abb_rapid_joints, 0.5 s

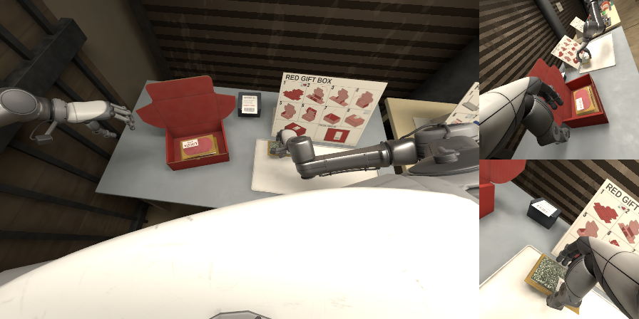R joints 22 59 -82 113 -11 -64 114, 461 -292 65, 4 4 -100, 95 -30 3, 70, tips 11 7 134, 25 93 136, 7 93 135, -11 93 131. L joints 46 79 -62 114 111 -37 -45, 553 292 280, 4 -13 -99, -31 94 -14, 49, tips 13 -18 134, 25 -84 135, 6 -84 135, -12 -84 131. Torso joints 931. Base. Head -14 65. Camera 113 -15 807, 41 -10 -91, -24 -97 0
T_ROB_R: MoveAbsJ [21.9,59.4,-81.7,112.6,-10.7,-64.0,113.5], vmax, fine, tool0;
T_ROB_R: g_MoveTo 70.0;
T_ROB_R: Set_thumb [11.4,7.0,134.1];
T_ROB_R: Set_index [25.0,93.1,135.5];
T_ROB_R: Set_middle [6.9,93.4,135.1];
T_ROB_R: Set_ring [-11.0,93.0,131.1];
T_ROB_L: MoveAbsJ [46.0,78.7,-61.8,113.5,110.9,-36.9,-45.4], vmax, fine, tool0;
T_ROB_L: g_MoveTo 49.1;
T_ROB_L: Set_thumb [13.3,-18.4,133.6];
T_ROB_L: Set_index [24.9,-83.8,135.4];
T_ROB_L: Set_middle [6.4,-83.5,135.1];
T_ROB_L: Set_ring [-11.5,-84.2,131.4];
Set_torso [930.9];
Set_base [0.0,0.0,0.0];
Set_head [-13.9,65.1];

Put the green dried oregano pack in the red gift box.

T_ROB_R: MoveAbsJ [31.2,50.2,-81.9,118.6,-1.8,-77.7,106.9], vmax, fine, tool0;
T_ROB_R: g_MoveTo 55.2;
T_ROB_R: Set_thumb [11.4,29.0,132.0];
T_ROB_R: Set_index [24.6,81.3,134.7];
T_ROB_R: Set_middle [6.6,87.4,134.1];
T_ROB_R: Set_ring [-11.0,89.3,131.0];
T_ROB_L: MoveAbsJ [46.0,78.7,-61.8,113.5,110.8,-36.9,-45.5], vmax, fine, tool0;
T_ROB_L: g_MoveTo 49.6;
T_ROB_L: Set_thumb [12.9,-18.5,133.6];
T_ROB_L: Set_index [25.1,-83.4,135.3];
T_ROB_L: Set_middle [6.4,-83.4,135.0];
